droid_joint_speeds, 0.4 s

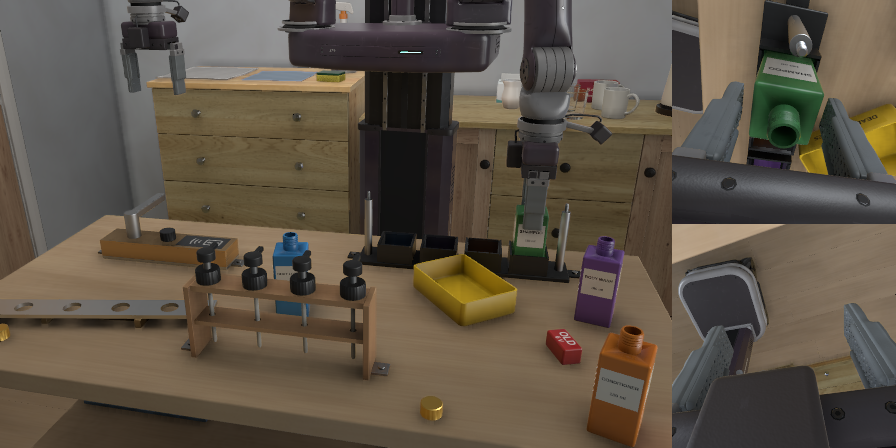R joints 35 21 21 107 0 30 -35, 355 -392 261, 0 0 -100, 0 -100 0, 94. L joints 22 47 28 88 -1 17 -106, 422 338 102, -1 0 -100, 99 11 -1, 63. Torso joints 836. Base. Camera 1369 354 453, -87 -32 -38, -34 94 -2

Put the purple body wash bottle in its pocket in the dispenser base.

[-0.01, 0.00, 0.00, 0.00, 0.00, 0.00, 0.01, 0.00, 0.05, -0.18, -0.20, -0.05, 0.01, 0.42, -0.18, 0.33, -0.001, 0.000, 0.000, 0.000]
